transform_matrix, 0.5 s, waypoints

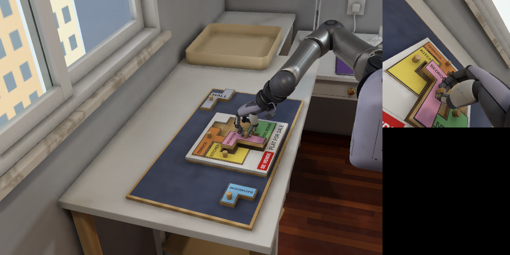R 420 -119 70, 2 2 -100, 99 -14 1, 7, tips 13 30 104, 19 49 104, 5 51 105, -8 31 52. Base. Camera 152 914 786, 33 -77 -54, -93 -35 -7
matrix: 0.142 0.990 0.016 0.420 0.990 -0.143 0.023 -0.119 0.025 0.013 -1.000 0.070; gripper: 0.007; thumb: 0.013 0.030 0.104; index: 0.019 0.049 0.104; middle: 0.005 0.051 0.105; ring: -0.008 0.031 0.052
base: 0.000 0.000 0.000

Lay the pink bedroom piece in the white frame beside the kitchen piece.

matrix: 0.113 0.993 0.018 0.420 0.993 -0.114 0.016 -0.117 0.018 0.016 -1.000 0.067; gripper: 0.000; thumb: 0.014 0.043 0.100; index: 0.018 0.044 0.102; middle: 0.005 0.044 0.102
